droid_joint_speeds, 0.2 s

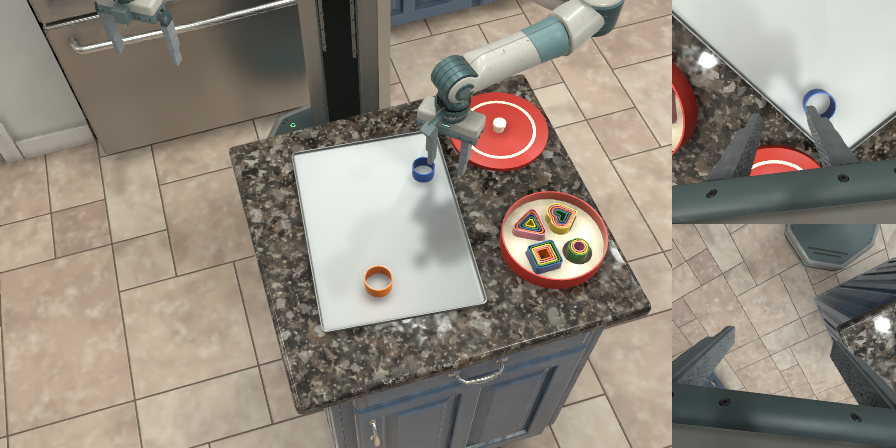R joints 103 50 -84 126 106 -98 77, 469 -229 235, 0 0 -100, 0 100 0, 128. L joints 78 78 -80 122 -94 90 35, 460 441 86, 1 1 -100, -16 -99 -1, 59. Torso joints 767. Base. Camera 1483 633 1481, -49 -22 -84, -33 94 -6

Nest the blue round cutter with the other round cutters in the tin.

[0.00, 0.00, 0.00, 0.00, 0.00, 0.00, 0.00, 0.00, -0.15, -0.17, -0.04, 0.26, -0.17, -0.08, 0.43, 0.54, 0.000, 0.000, 0.000, 0.00]
